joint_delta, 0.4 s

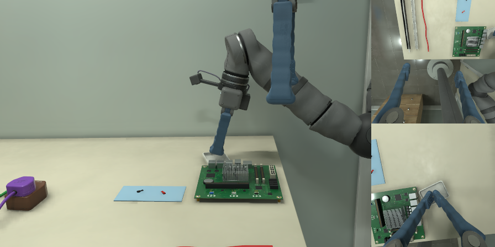R joints 22 -8 27 115 100 152 101, 491 -385 34, 25 -9 -96, -33 -94 0, 0. L joints 98 14 -87 93 136 -116 88, 491 -23 248, 0 0 -100, -49 -87 0, 124. Camera 730 465 342, -18 -95 -26, -98 20 -6

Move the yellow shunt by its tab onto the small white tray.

R492496509486549445543500
